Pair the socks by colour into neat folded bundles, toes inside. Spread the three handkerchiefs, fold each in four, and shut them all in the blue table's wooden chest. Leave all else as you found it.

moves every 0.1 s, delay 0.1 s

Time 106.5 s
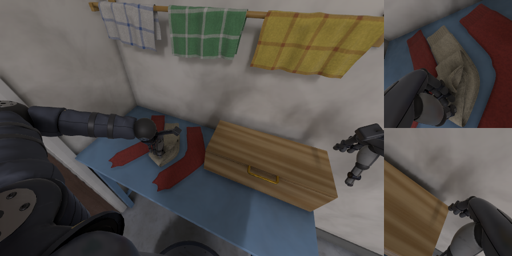C544 R609585309500600500542500591096t515488623i521606624m504606625r487607622l472604602e639561220 L467632347502597476509476403003t515462624i521444625m503444625r487443622l472441610e393554316 E525545

L500490491504502500500
L500488498503502500500
L500486504503502500500
L501485507503501500500
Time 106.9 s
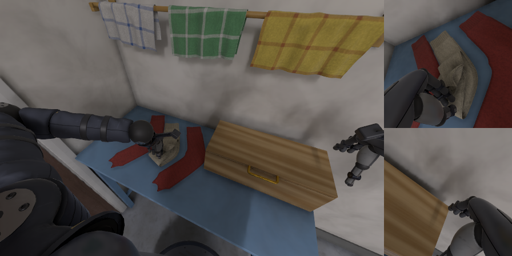C544 R609585309500600500542500591096t515488623i521606624m504606625r487607622l472604602e639561220 L467628346501598481506481402003t515462624i521444625m503444625r487443622l472441610e392554315 E525545

L501485509503501500500e501493501
L501488511502501501500e501494502
L501491512502500500500
L501496512503500500500
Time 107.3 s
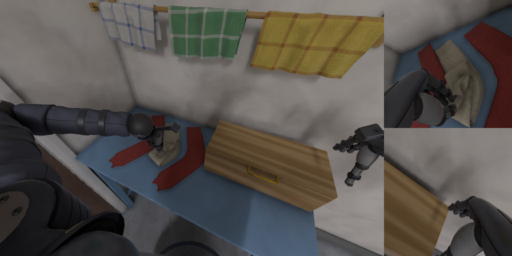C544 R609585309500600500542500591096t515488623i521606624m504606625r487607622l472604602e639561220 L468622351501599486505486401003t515462624i521444625m503444625r487443622l472441610e391551315 E525545

L501499512503500500500
L501500511502500500500
L501499512502500500500
L501499513503500500500
